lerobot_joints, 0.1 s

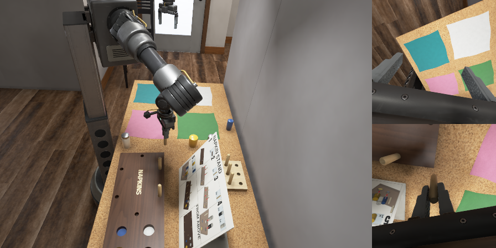R joints 50 76 -105 140 -55 -46 138, 182 -391 154, 0 0 -100, -5 100 0, 15. L joints 128 43 -119 129 -72 20 -152, 420 290 447, 0 0 -100, 57 -82 0, 110. Torso joints 931. Base. Camera -81 -1175 934, 32 69 -65, 92 -37 6
{"right_j1.pos": 50.2, "right_j2.pos": 75.8, "right_j3.pos": -105.5, "right_j4.pos": 139.7, "right_j5.pos": -55.0, "right_j6.pos": -45.5, "right_j7.pos": 137.5, "right_grip.pos": 14, "left_j1.pos": 128.2, "left_j2.pos": 42.8, "left_j3.pos": -119.1, "left_j4.pos": 129.3, "left_j5.pos": -71.6, "left_j6.pos": 20.0, "left_j7.pos": -152.3, "left_grip.pos": 100, "t1.pos": 931.1, "forward.pos": 0.0, "left.pos": 0.0, "turn_left.pos": 0.0}

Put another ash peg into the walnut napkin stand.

{"right_j1.pos": 38.4, "right_j2.pos": 78.0, "right_j3.pos": -106.9, "right_j4.pos": 140.7, "right_j5.pos": -39.2, "right_j6.pos": -54.1, "right_j7.pos": 123.1, "right_grip.pos": 0, "left_j1.pos": 128.2, "left_j2.pos": 42.8, "left_j3.pos": -119.1, "left_j4.pos": 129.4, "left_j5.pos": -71.6, "left_j6.pos": 20.0, "left_j7.pos": -152.2, "left_grip.pos": 100, "t1.pos": 931.1, "forward.pos": 0.0, "left.pos": 0.0, "turn_left.pos": 0.0}
